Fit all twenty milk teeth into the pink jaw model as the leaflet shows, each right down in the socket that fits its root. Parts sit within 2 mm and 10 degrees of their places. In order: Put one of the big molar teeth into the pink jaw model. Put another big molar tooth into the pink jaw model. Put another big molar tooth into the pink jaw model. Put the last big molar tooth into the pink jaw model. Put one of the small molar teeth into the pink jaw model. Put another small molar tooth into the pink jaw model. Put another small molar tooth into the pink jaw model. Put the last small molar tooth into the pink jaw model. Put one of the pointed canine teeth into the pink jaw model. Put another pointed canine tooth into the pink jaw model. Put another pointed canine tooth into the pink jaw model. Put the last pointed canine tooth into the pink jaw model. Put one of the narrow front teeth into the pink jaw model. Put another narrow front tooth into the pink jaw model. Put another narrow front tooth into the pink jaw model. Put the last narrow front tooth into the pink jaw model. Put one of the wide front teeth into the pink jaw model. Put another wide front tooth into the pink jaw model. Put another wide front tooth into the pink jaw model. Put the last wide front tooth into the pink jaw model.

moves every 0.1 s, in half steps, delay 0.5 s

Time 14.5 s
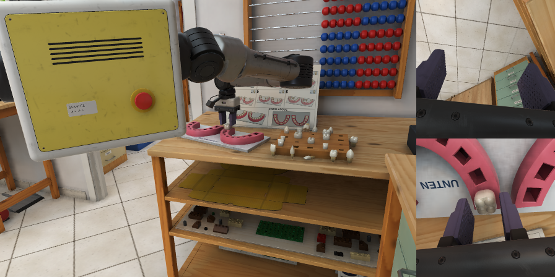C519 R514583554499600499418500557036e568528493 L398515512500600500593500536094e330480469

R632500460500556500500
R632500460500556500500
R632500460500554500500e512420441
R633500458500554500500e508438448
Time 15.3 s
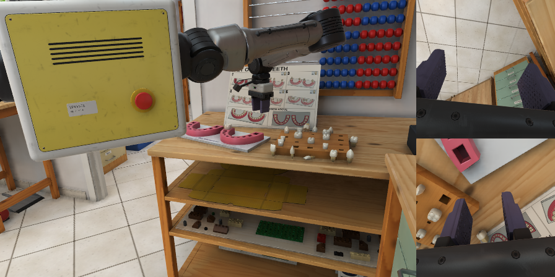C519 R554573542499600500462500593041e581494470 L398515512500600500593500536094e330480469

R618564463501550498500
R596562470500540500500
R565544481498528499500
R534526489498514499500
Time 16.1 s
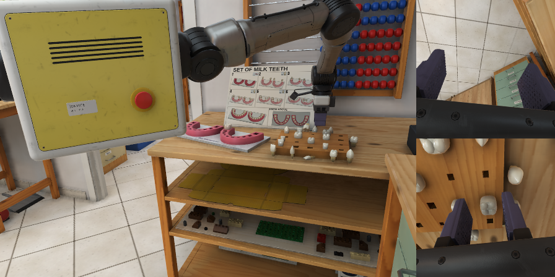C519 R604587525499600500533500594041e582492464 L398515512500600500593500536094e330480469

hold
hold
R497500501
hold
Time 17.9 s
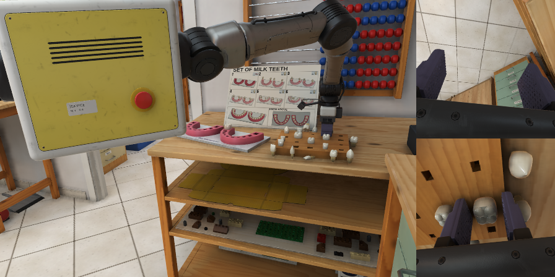C519 R607595525499600500538500593041e582496467 L398515512500600500593500536094e330480469

hold
hold
hold
R500502500500500500492
hold
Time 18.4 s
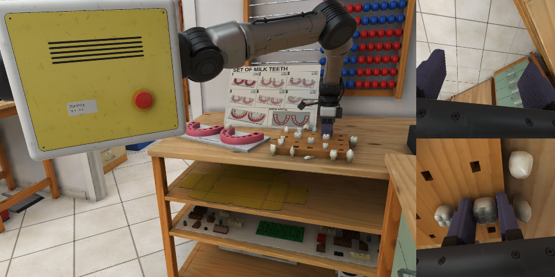C519 R607595525499600500538500593026e582496467 L398515512500600500593500536094e330480469

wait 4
R500478500
R500452500
R499422502500498500500
R489408505500496500500
R465422513500490500500
R437452523500480500500
R403480534500470500500
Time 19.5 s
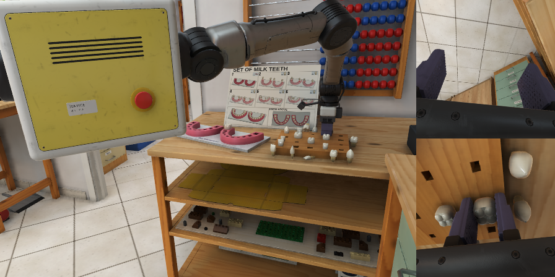C519 R607592525499600500538500593026e582494465 L398515512500600500593500536094e330480469

R380494543500464500500
R370500548499462502500
R370500548499460502500
R370500548499460502500
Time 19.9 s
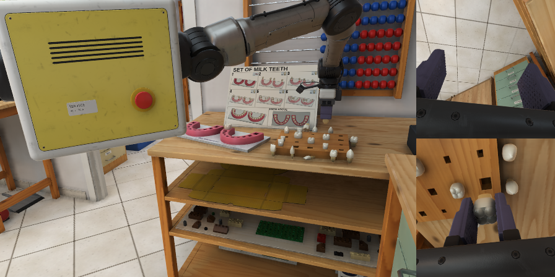C519 R602576526500600500533500595026e582485461 L398515512500600500593500536094e330480469

R370500548500460500500
R370500548500460500500
R370502548502460501500
R370502548502460501500
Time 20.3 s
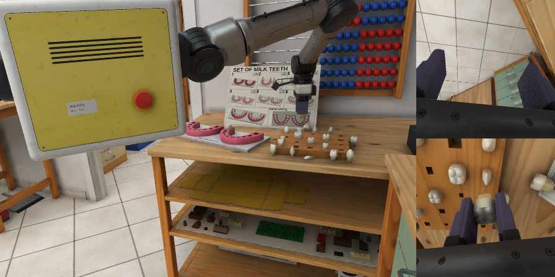C519 R578574536500600500507500600026e581488466 L398515512500600500593500536094e330480469

R368500547500460500500
R368502547500460500500e445612579
R370506548500460500500e432600582
R378516547500462500500e424584579
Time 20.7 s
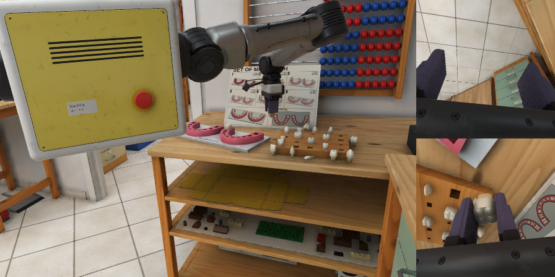C519 R551574546500600499478501598026e579503476 L398515512500600500593500536094e330480469

R391528541500466500500
R418540530500474500500
R450542517500484500500
R478534507
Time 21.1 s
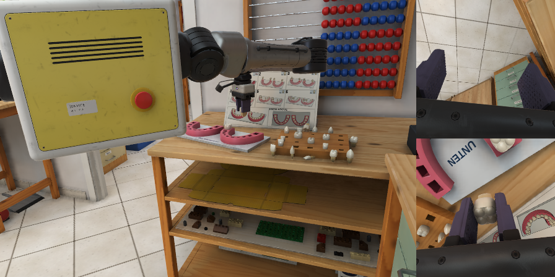C519 R524574556500600500451500587026e569526492 L398515512500600500593500536094e330480469

R494524501
R500512500
hold
hold
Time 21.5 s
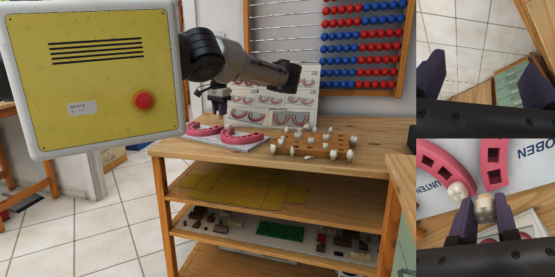C519 R504581564500600499433501574026e556537503 L398515513500600500593500536094e330480469

hold
hold
hold
R503508499500498500500
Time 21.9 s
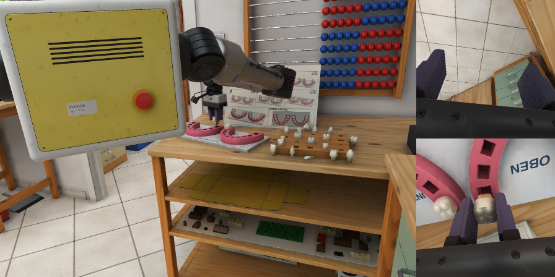C519 R502585565500600499432501573026e555539503 L398515512500600500593500536094e330480469

R503518499
R503526499
R501526498
R500522500
R502518501
hold
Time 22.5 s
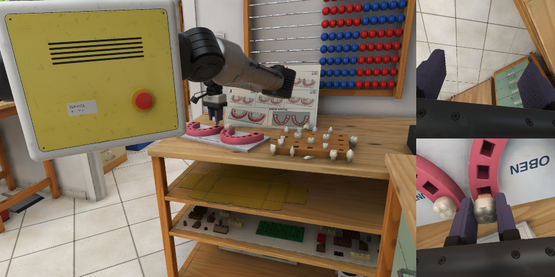C519 R502586565500600499431501573026e556539503 L398515512500600500593500536094e330480469

hold
hold
R500500500500500500510
hold
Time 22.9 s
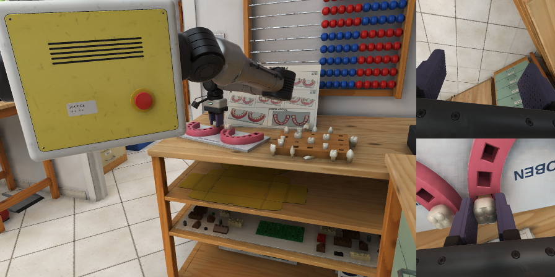C519 R502591565500600499431501573026e555541503 L398515512500600500593500536094e330480469

hold
hold
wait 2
R500488500
R500468500
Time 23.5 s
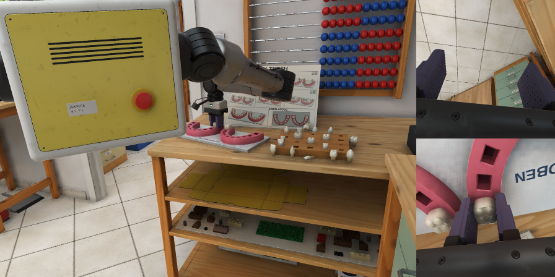C519 R502592565500600499431501573026e555541503 L398515512500600500593500536094e330480469

R502458501
R502462501
R508476498501500498505
R524488497503498499500
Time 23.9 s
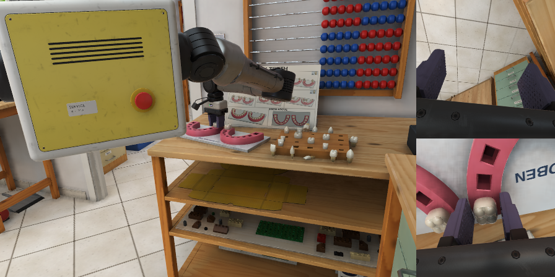C519 R502591564500600499431501573036e555541503 L398515512500600500593500536094e330480469

R555498496504494501500
R591500493506490499500
R622500489508486498500
R638500488511484498500
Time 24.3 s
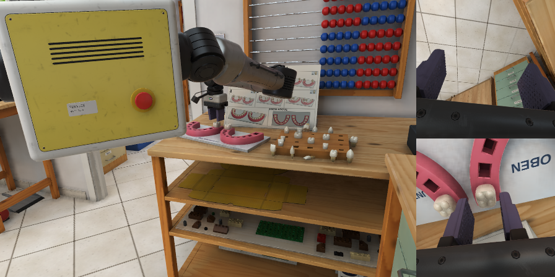C519 R503583565500600500431500573036e556538503 L398515512500600500593500536094e330480469

R643500487511484498500
R643500487510484499500
R645500488510484499500
R645502488510482499500
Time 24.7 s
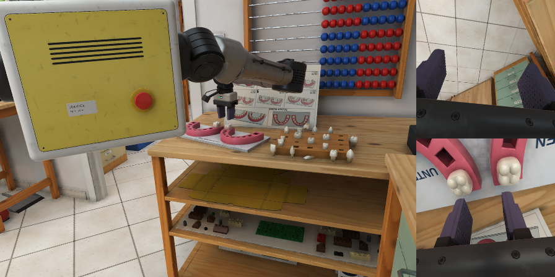C519 R520583563501600504427498568041e566531494 L398515512500600500593500536094e330480469

R645508488510482499500
R644520489510484499500
R639530489510484499500
R630538488510484499500
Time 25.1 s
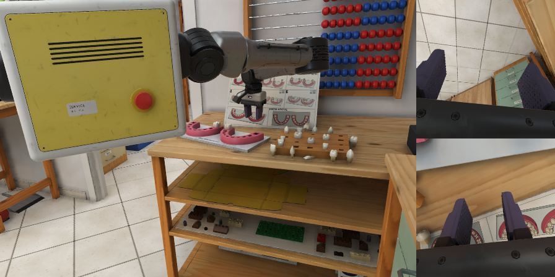C519 R550583560501599512419494558041e577513481 L398515512500600500593500536094e330480469

R606534488510488499500
R572526492506492499500
R538516496503494499500
hold
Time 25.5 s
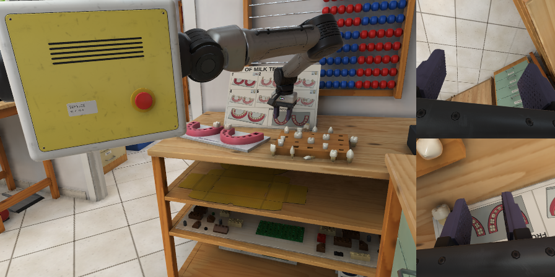C519 R580587557499598519413490547041e579503476 L398515512500600500593500536094e330480469

hold
R500502500
hold
R500500500
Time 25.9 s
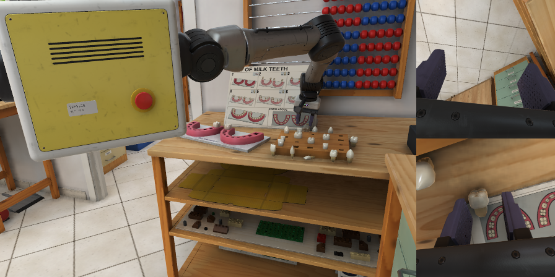C519 R596592555498597523409488541041e580506476 L398515512500600500593500536094e330480469

R500506500
R501518498499500497500
R501528498
R500530500498500499500
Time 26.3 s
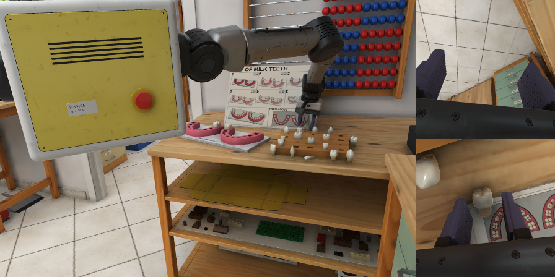C519 R597593555498597524409488540041e579506477 L398515512500600500593500536094e330480469

R500524500
R500516500
R500508500
R500504500
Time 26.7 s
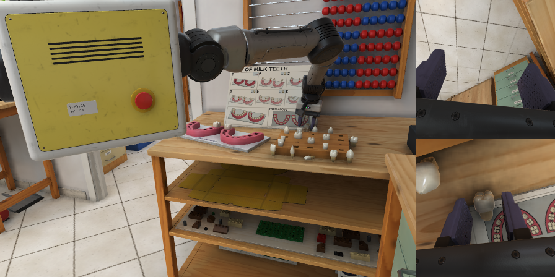C519 R597596555499597523409489540041e579508477 L398515512500600500593500536094e330480469

hold
R500500500500500500478
hold
hold
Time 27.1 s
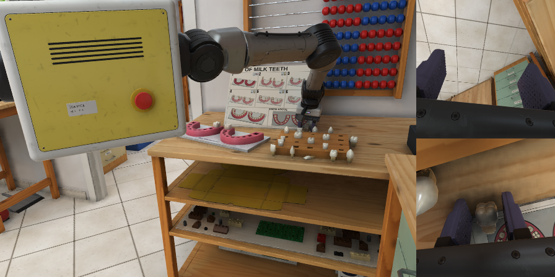C519 R597600555499597523409490540041e579511478 L398515512500600500593500536094e330480469

hold
hold
hold
R500500500500500500492
hold
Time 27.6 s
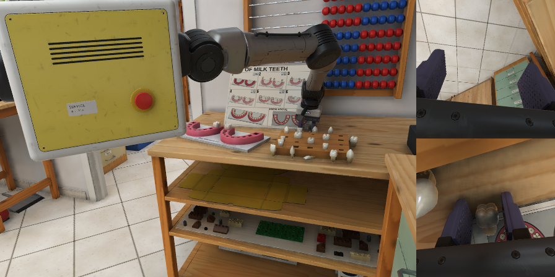C519 R597600555499597523409490540030e579511478 L398515512500600500593500536094e330480469

hold
R500478500
R499452497
R497420486496498499500
R490404467489496502500e510428463
R479398434481490504500
R470412401474486507500
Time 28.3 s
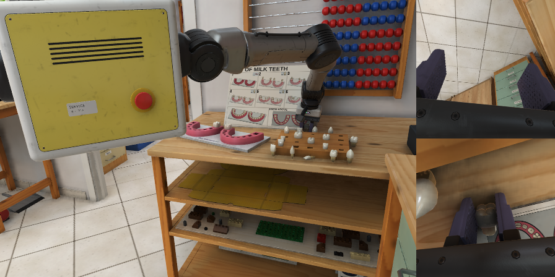C519 R597600555499597522409490540026e579510478 L398515512500600500593500536094e330480469

R462444379467482507500
R459478370462480506500
R457508366461478505500
R457530366461478505500
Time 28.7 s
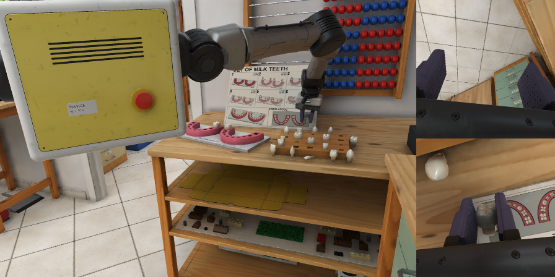C519 R595583550498598518408491539026e581495471 L398515513500600500593500536094e330480469

R459558373462478504500
R463576385466480501500
R472568415476486501500
R483546446484492499500
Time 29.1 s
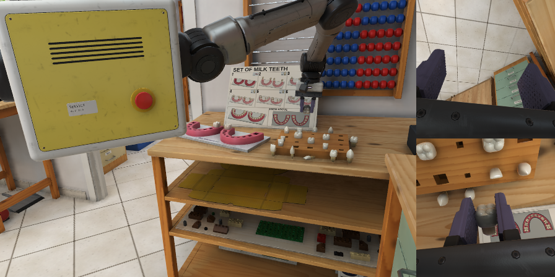C519 R587573526494600495404495529026e580479461 L398515512500600500593500536094e330480469

R495522475491496499500
R498508492497498501500
hold
hold
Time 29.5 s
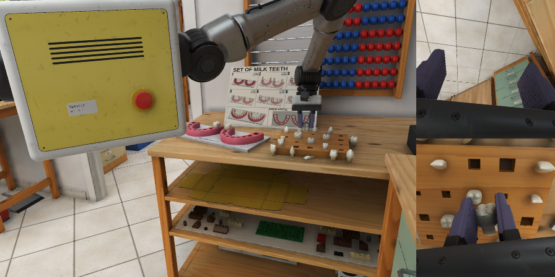C519 R579585501494595469401499515026e579479463 L398515512500600500593500536094e330480469

R500504500
R502510501
R503512499498500499500
R501510498
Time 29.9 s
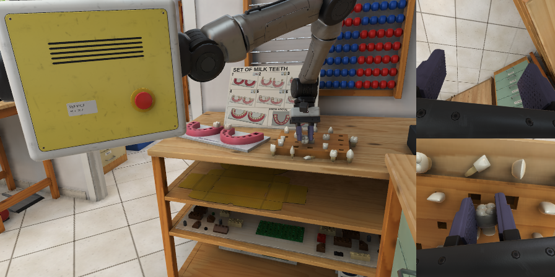C519 R577590496495593465401500512026e579481464 L398515512500600500593500536094e330480469

R500504500
hold
hold
R500500500500500500510
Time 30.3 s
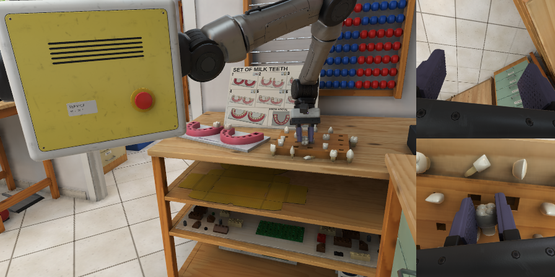C519 R578591496495593464401500512026e580482465 L398515512500600500593500536094e330480469

hold
hold
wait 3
R500488500
R500466500
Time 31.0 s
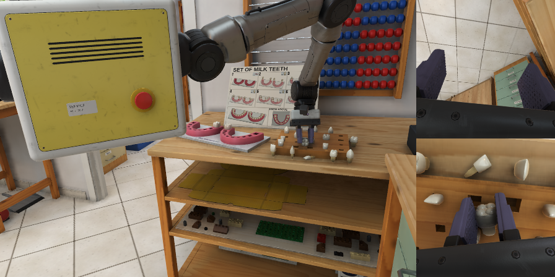C519 R578592496496593464401500512026e580482465 L398515512500600500593500536094e330480469

R500444500500494500500
R502428501496484499500
R501436503490464501505
R501464503484438499500
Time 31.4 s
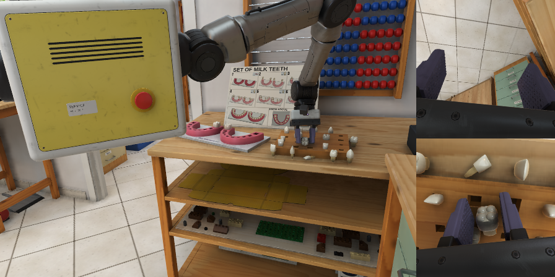C519 R578592496496593464401500512036e579482465 L398515512500600500593500536094e330480469

R499490502479418496500
R498500503475408491500
R498500503476404486500
R501500503479402481500
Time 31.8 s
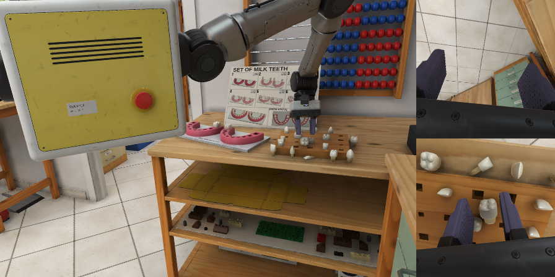C519 R578580496499592462400501504036e578474461 L398515512500600500593500536094e330480469

R502500504483402479500
R501502503487402477500
R499500504490400475500
R499500504496400473500
